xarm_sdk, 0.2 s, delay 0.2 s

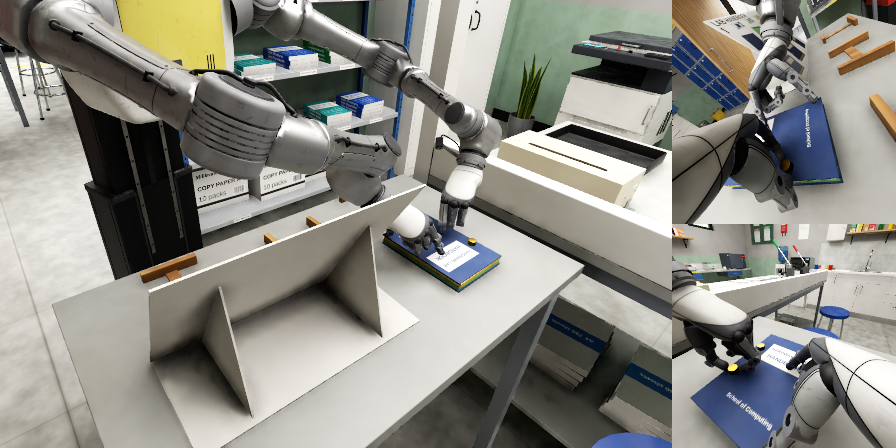R 566 207 38, -1 53 -85, 100 -3 -3, 73, tips 9 -11 132, 17 110 135, 7 47 81, -11 43 72. L 595 311 27, 0 -2 -100, -17 99 -2, 11, tips 17 -32 122, 18 -71 123, 7 -47 74, -11 -44 66. Base. Camera 832 -529 565, -46 70 -55, 82 57 4
right.set_servo_cartesian([566.4, 207.4, 37.6, -178.0, -32.0, 87.3])
right.set_gripper_position(598)
right.move_thumb(8.7, -10.5, 132.3)
right.move_index(16.6, 110.1, 134.7)
right.move_middle(6.5, 47.2, 80.6)
right.move_ring(-10.9, 43.4, 71.5)
left.set_servo_cartesian([594.5, 311.5, 26.9, -178.9, -0.4, -170.1])
left.set_gripper_position(89)
left.move_thumb(16.7, -32.0, 121.7)
left.move_index(18.2, -70.8, 123.1)
left.move_middle(6.8, -47.2, 74.0)
left.move_ring(-10.7, -44.1, 66.1)
base.move(0.0, 0.0, 0.0)

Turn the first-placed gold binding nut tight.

right.set_servo_cartesian([563.9, 207.3, 25.6, -177.9, -31.8, 87.7])
right.set_gripper_position(474)
right.move_thumb(9.4, -6.0, 133.7)
right.move_index(14.2, 98.0, 136.9)
right.move_middle(6.3, 46.9, 81.1)
right.move_ring(-10.3, 43.1, 71.3)
left.set_servo_cartesian([592.9, 310.8, 26.7, -178.0, -0.3, -125.1])
left.set_gripper_position(94)
left.move_thumb(17.2, -31.6, 121.8)
left.move_index(18.2, -71.0, 123.1)
left.move_middle(6.9, -47.2, 78.1)
left.move_ring(-10.7, -43.1, 69.1)
